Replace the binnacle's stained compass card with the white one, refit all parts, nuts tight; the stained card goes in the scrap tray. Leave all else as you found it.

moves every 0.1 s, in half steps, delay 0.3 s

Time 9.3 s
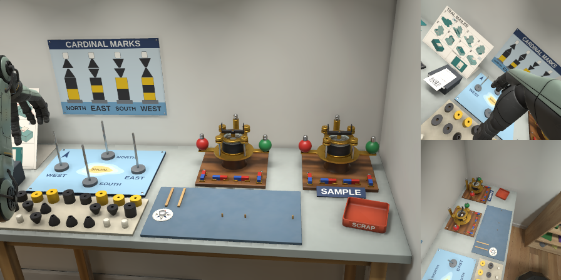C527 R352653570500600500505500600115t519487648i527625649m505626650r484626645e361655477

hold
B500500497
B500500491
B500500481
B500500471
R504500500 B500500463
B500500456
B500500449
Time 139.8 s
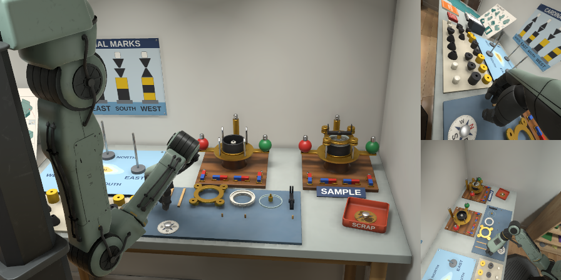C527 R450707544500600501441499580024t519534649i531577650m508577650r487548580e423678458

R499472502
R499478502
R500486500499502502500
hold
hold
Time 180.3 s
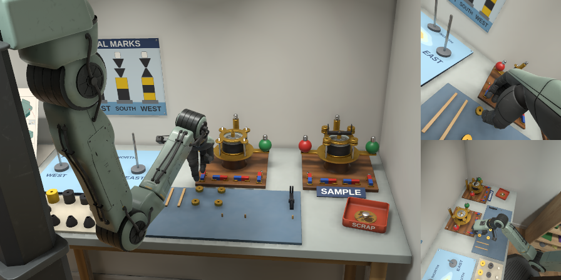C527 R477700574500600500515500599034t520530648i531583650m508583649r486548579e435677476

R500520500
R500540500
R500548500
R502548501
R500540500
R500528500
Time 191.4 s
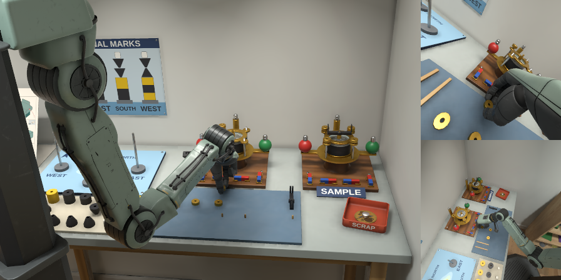C527 R495711571500600500515500599018t519538648i531574650m508574650r487549576e440676478

R527426559r500501497
R527426559
R527426559r500501497
R529434564t501507498m499497499
R535446573i500496499
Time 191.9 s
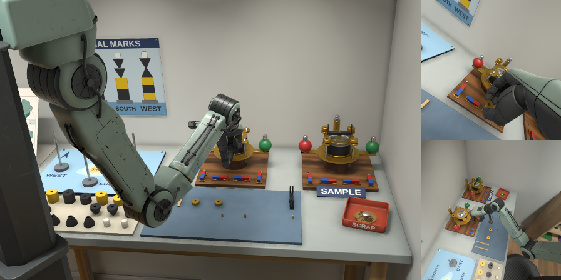C527 R502690585500600500515500599018t519537649i531574650m509574650r487550571e453669494

R536460580i500495499r499501499
R539472585t501508498m500496499
R542480588503500499500t501509497i499494498m500496498
R540488586t501510498m500495498
R534500575i499494498
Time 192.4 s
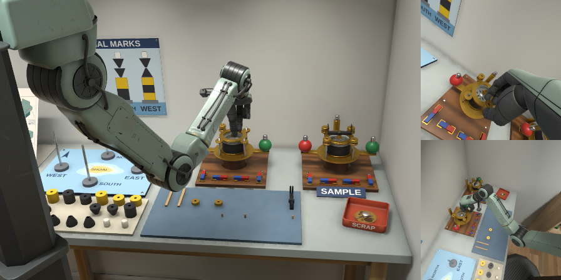C527 R511676606499600499515501599017t519538648i531574650m508574650r486551568e465655514

R527510559
R516522532
R505528508
R501520498
R499508497
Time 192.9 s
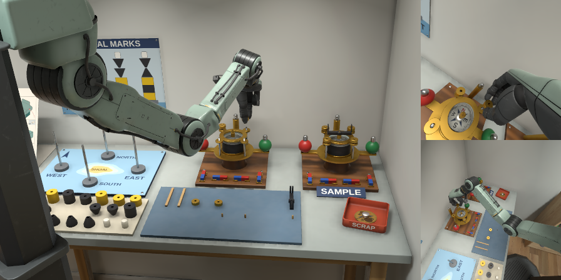C527 R520676623499600499515501599016t519538649i531574650m508573649r486551568e472642525

hold
hold
hold
hold
hold
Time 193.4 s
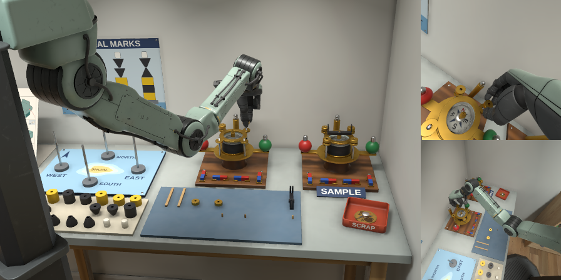C527 R520680624500600500515500599016t519538649i531574650m508573649r486551568e471643525

R500508500
R500518500
R501520498
R501514498
R500510500
hold
Rt502511497m500497499
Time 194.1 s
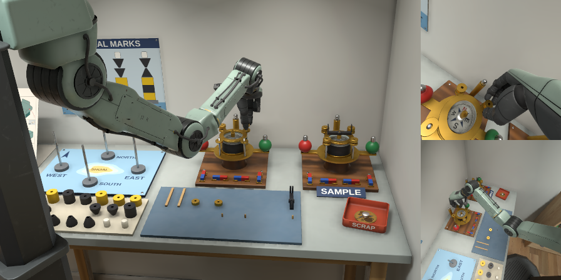C527 R520683624500600500515500599016t519538649i531574650m508573649r486551568e471643524

hold
Rt501508498i499496499m500498500
R500500500t500503500i500499500m500499500
R500498500t500499500i500501500m500500499
Rm500501499
Rt500499500i500501500
R500496500i500501500m500501500
R500490500t500497500i500503500m500503500
R500476500t500494500i500506500m500507501r500499503
R498464495t500493500i500508500m500508501r501498507
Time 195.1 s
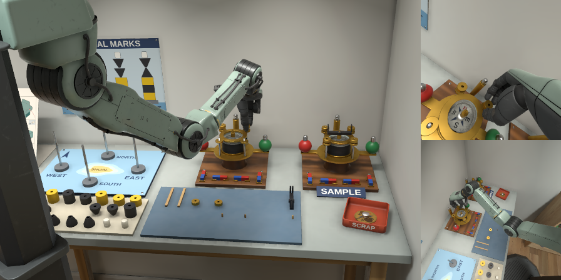C527 R520684623500600500515500599020t519535649i531575650m508574649r486551568e471644524

R489466472i499506500r501497508
R479476443t501498499m500503500r500498507
R468492420r500499505
R464504407r500500503
R463514405
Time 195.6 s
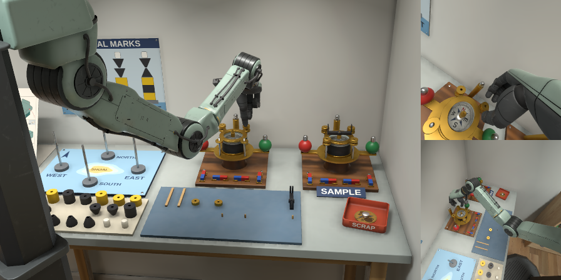C527 R519677621500600501515499599035t519529649i531583650m508582650r487549574e471645523

R462520407
R464532407r500500501
R465542410
R465546412
R466548415
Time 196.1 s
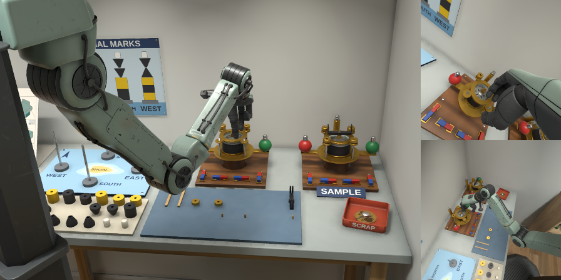C527 R508679594501600501515498599036t520528648i531584650m508584650r487548579e459664502

R466550415
R467548413
R467546417
R469544422
R476534440
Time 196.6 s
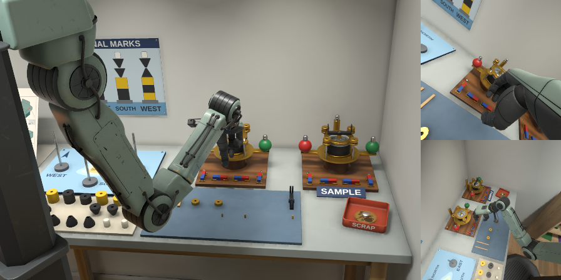C527 R499691570500600501515499599036t520528648i531584650m508584650r487548580e445675481

R483524459
R493512480
hold
hold
hold
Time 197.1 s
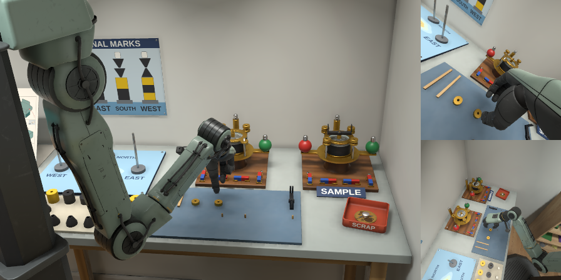C527 R492700554500600501515499599036t520528648i531584650m508584650r487548580e435678470

R500500500
hold
hold
R502520501
R503540499
R501548498
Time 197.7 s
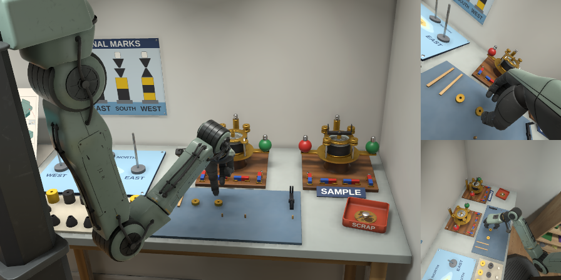C527 R492700553500600500515500599036t520528648i531584650m508584650r487548580e434678469

R500548500
R500542500
R500530500
R500514500
hold
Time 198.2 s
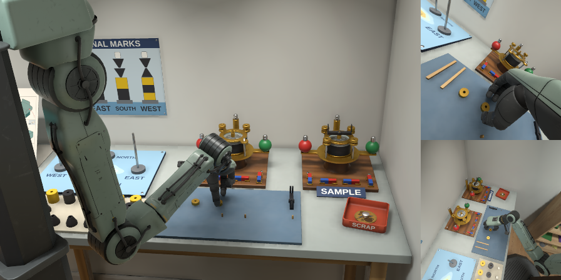C527 R493711553500600500515500599036t520528648i531584650m508584650r487548580e432678467

hold
Rt500501500i500498500m500498500
Rt500504500i500495500m500495500
hold
Rt500504500i500495500m500495500
Rt500503500i500495500m500495500
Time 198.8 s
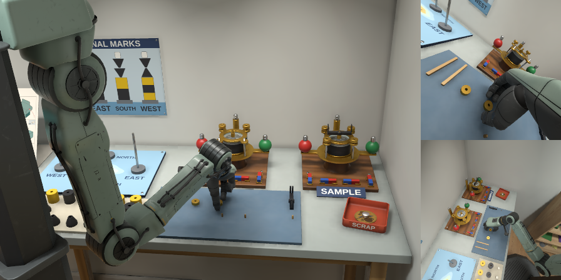C527 R493714553500600500515500599035t520529648i531583650m508582650r487548580e431678467

Rt500503500i500495500m500495500
Rt499503500i500495500m500495500
Rt499503500i500495500m500495500
Rt500499500i500497500m500495500
Rt500502500m500499500
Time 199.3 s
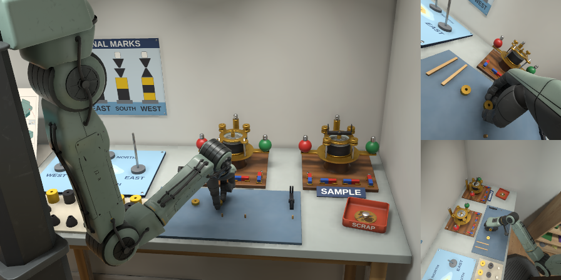C527 R493714553500600500515500599020t520534648i531574650m508574650r487548580e431678467

Rt501507499i500498499m500499499r500500498
Rt501511497i499497498m500498498r500500496
R500498500t501511497i499496498m500496498
R500480500t501511498i499494499m500494498r500500496
R502458505t500509498i499493499r500500497
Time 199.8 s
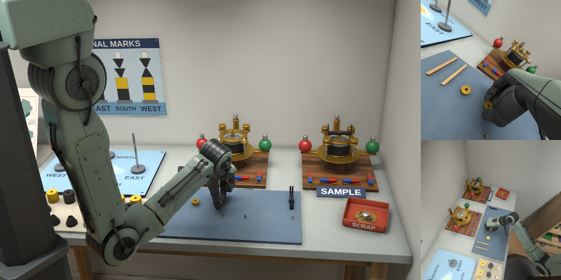C527 R493714553500600500515500599017t520536649i531572650m508572650r487548578e431678467

R515446529r500500497
R526442555r500501497
R535444571
R539444579t501511497i499495498r500501497
R539444579
